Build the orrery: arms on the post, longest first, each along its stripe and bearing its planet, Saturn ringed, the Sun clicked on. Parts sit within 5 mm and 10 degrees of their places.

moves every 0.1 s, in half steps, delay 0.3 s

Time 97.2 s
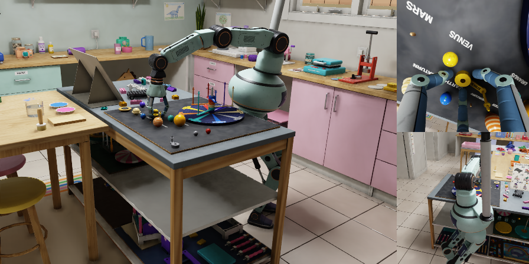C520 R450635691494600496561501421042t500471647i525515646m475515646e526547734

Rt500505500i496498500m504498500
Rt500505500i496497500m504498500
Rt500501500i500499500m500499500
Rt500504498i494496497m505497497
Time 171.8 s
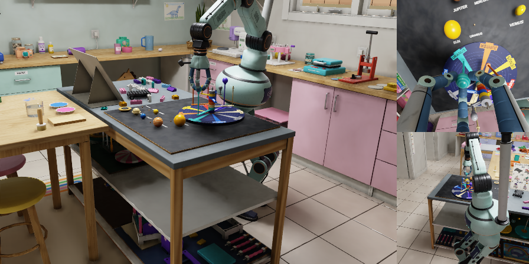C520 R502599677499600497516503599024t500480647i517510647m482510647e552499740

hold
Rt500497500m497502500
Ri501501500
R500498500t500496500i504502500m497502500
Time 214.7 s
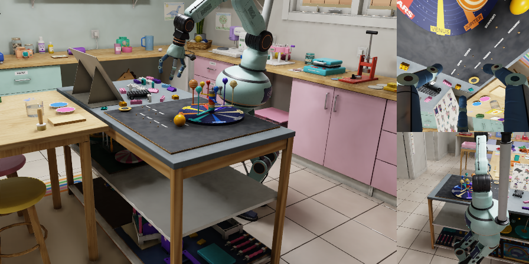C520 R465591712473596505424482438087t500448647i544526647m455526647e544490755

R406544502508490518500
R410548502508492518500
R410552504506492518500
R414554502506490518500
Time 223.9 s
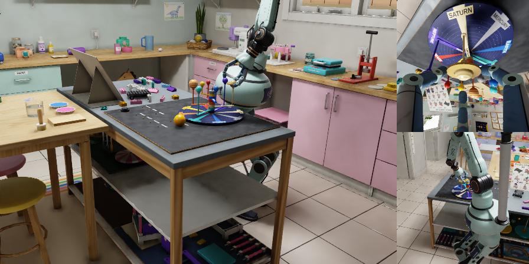C520 R542595708444583501456472414066t500459647i539523647m468518646e593475758

Rt500503499
Rt500502499
hold
Rt500503499i495496499m501499500
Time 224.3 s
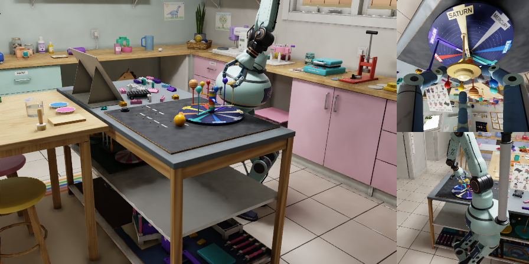C520 R542596708444583501456472414067t500459647i539523647m467519646e593475758

Rm502499499
Rt500501500i498499500m501500500
Rt500499500i502501500m498501500
Rt500497500i504502500m496502500
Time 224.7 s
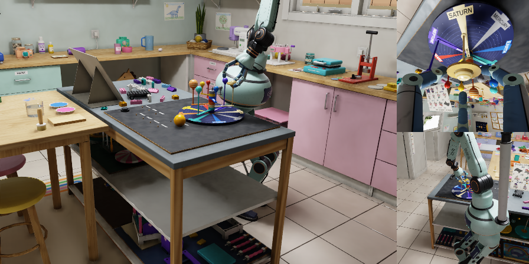C520 R542596708444583501456472414067t500459647i539523647m467519646e593475758

Rt500495500i506502500m494503500
Rt500490500i509504500m489506500
Rt500492500i504502500
Rt500495500i501500500
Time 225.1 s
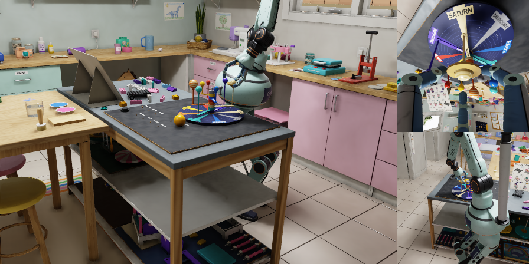C520 R542596708444583501456472414071t500457647i541525647m466520646e593475758

Rt500499500i498499500
hold
hold
hold
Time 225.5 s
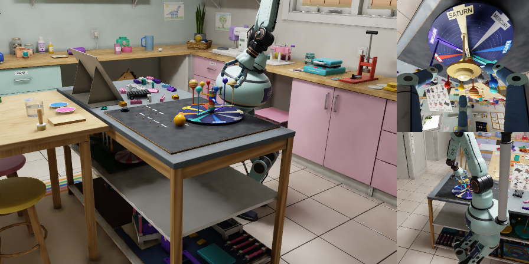C520 R542596708444583501456472414088t500448647i546527647m456525646e593475758

R510484500
R518466498m499500501
R512448490500500498500
R494438480498500492500
R465434463498500486500
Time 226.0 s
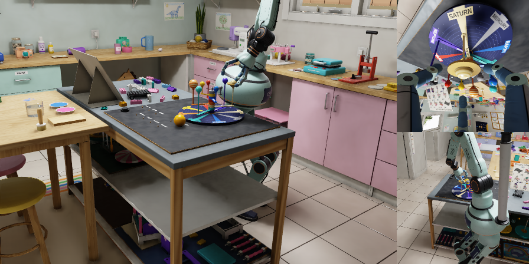C520 R543593708444583502456472414087t500448647i545526647m456525646e594475759

R439436451496500484500
R423448444496500482500
R415458440496500480500
R411468440494500480500
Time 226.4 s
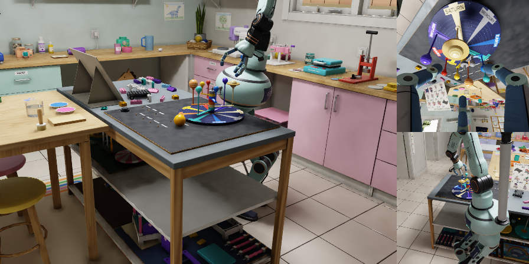C520 R540580702450587500455474415088t500448647i545526647m455526647e593471766

R409476440494500480500
R407486438494500480500
R407500438494502480500
R411516440494500480500
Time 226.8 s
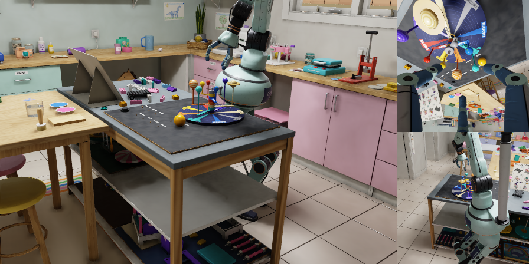C520 R519571687466594497450479416088t500448647i545526647m455526647e579475758

R411530442494500480500
R417548446496500482500
R425564450496500484500
R437580458494500488500
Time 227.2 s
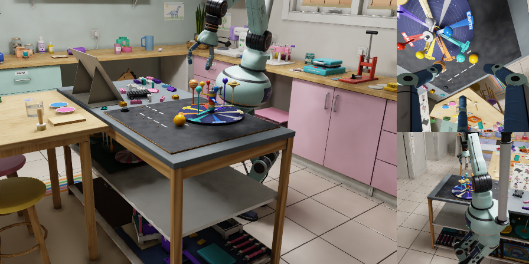C520 R503572676480598495447484417088t500448647i545526647m455526647e565484749

R449590467496500490500
R463598473496500494500
R470602479
R480598486498500500500
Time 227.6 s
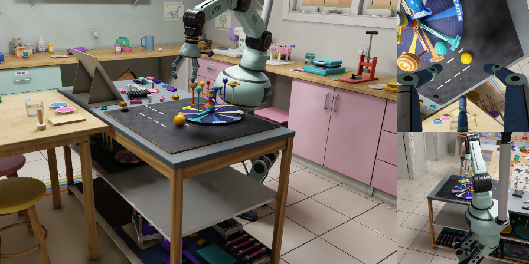C520 R488587666492599493445489417088t500448647i545526647m455526647e547504738

R490588492
R494570496
R498552498
R500532498
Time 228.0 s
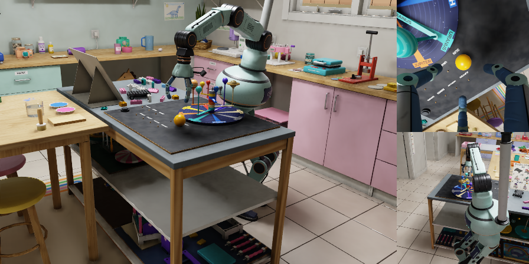C520 R482609662494599492445490417088t500448647i545526647m455526647e539521732

R500516500
R500506500
hold
hold
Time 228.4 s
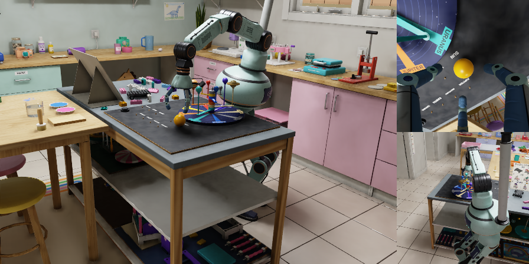C520 R481619661494599491445490417088t500448647i545526647m455526647e537528730

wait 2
R500510498t500512500i490494500m510495500
R500520498500502498500
R498526496t500501500i498499500m502499500
R498528496t500504499i495497499m506497499
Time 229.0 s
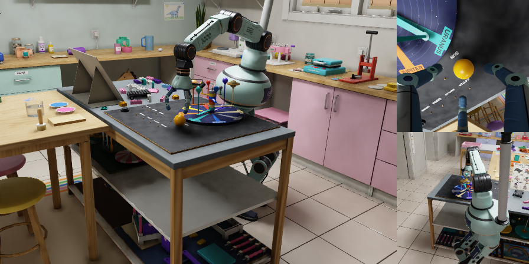C520 R481619661494599491445489417087t500448647i545526647m455525647e537528730

R498530496i497498499m503498499
R498532496t500507499i494496499m506497499
R498528496
R500522498t500500501i500500501m500500501
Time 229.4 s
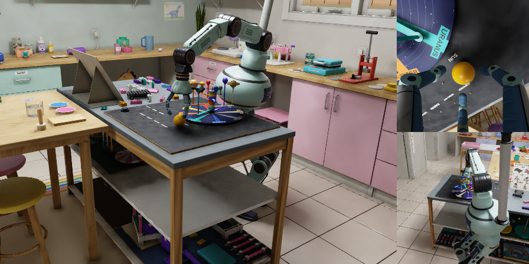C520 R481625661495600492444490418070t500457646i537522647m463521647e536533730

R500514498t500498501
R500508498
R500504500
hold
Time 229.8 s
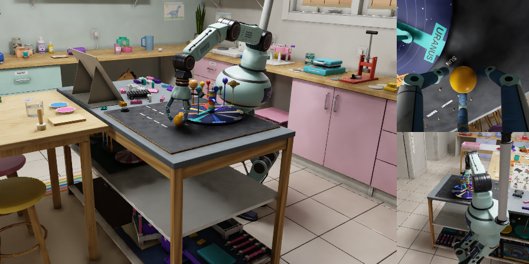C520 R481630660495600492444490418062t500461646i533519646m466520647e536538729

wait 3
Rt500505500i495497500m505497500
R498502500
Rt500505500i495497500m505497500
Rt500505500i495497500m505497500
